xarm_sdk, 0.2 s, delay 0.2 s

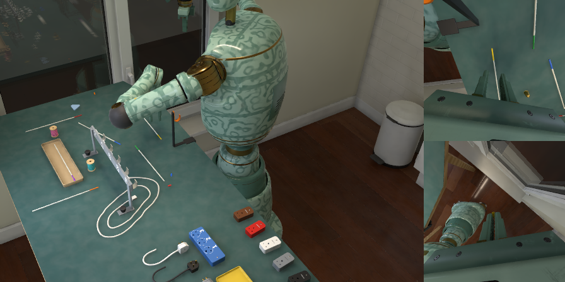R 437 -353 250, 1 0 -100, 28 -96 0, 5. L 337 138 85, -1 0 -100, 83 56 -1, 24. Base. Camera -527 1585 1359, 29 -71 -64, -91 -40 3
right.set_servo_cartesian([436.6, -352.7, 250.0, 179.8, -0.5, 16.2])
right.set_gripper_position(38)
left.set_servo_cartesian([336.6, 138.5, 84.8, -179.6, -0.1, 124.1])
left.set_gripper_position(185)
base.move(0.0, 0.0, 0.0)

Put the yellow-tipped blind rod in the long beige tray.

right.set_servo_cartesian([436.7, -352.9, 249.8, 179.8, -0.5, 16.2])
right.set_gripper_position(0)
left.set_servo_cartesian([326.5, 142.9, 51.5, -180.0, -0.1, 142.1])
